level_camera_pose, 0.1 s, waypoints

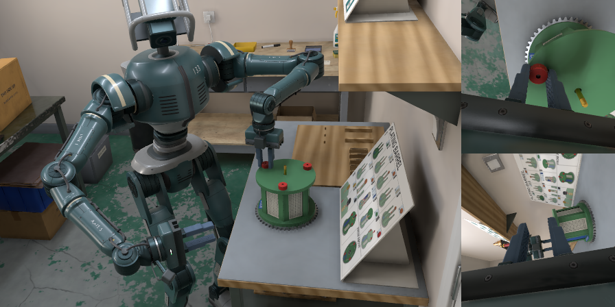R -114 719 858, 92 1 38, -1 100 0, 30. L 49 749 1213, 0 100 -1, 91 0 -42, 25. Base. Camera 905, -4 50 86, 100 8 0
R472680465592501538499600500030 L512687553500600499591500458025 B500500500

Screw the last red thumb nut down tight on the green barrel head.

R472680465592501539499600500030 L513687554501600499563499422000
